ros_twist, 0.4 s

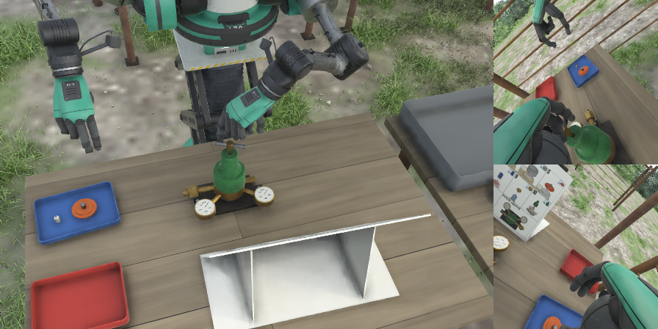R 457 -416 233, 0 0 -100, 100 0 0, 48, tips 15 15 124, 24 79 125, 6 79 125, -10 40 66, -21 39 60. L 503 -93 201, -1 0 -100, -8 100 0, 56, tips 15 1 125, 16 -96 126, 6 -44 74, -9 -40 67, -21 -39 60. Base. Camera 1217 -322 982, -61 21 -76, 28 96 4

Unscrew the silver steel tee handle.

right_twist: {linear: {x: 0.000, y: 0.000, z: 0.000}, angular: {x: 0.00, y: 0.00, z: 0.00}}
right_gripper: {position: 0.048}
right_thumb: {thumb_x: 0.000, thumb_y: 0.000, thumb_z: 0.000}
right_index: {index_x: 0.000, index_y: 0.000, index_z: 0.000}
right_middle: {middle_x: 0.000, middle_y: 0.000, middle_z: 0.000}
right_ring: {ring_x: 0.000, ring_y: 0.000, ring_z: 0.000}
right_little: {little_x: 0.000, little_y: 0.000, little_z: 0.000}
left_twist: {linear: {x: -0.014, y: -0.042, z: 0.002}, angular: {x: 0.00, y: 0.00, z: -0.26}}
left_gripper: {position: 0.057}
left_thumb: {thumb_x: 0.000, thumb_y: 0.000, thumb_z: 0.000}
left_index: {index_x: -0.003, index_y: 0.000, index_z: -0.001}
left_middle: {middle_x: 0.000, middle_y: 0.000, middle_z: 0.000}
left_ring: {ring_x: 0.000, ring_y: 0.000, ring_z: 0.000}
left_little: {little_x: 0.000, little_y: 0.000, little_z: 0.000}
cmd_vel: {linear: {x: 0.000, y: 0.000}, angular: {z: 0.000}}
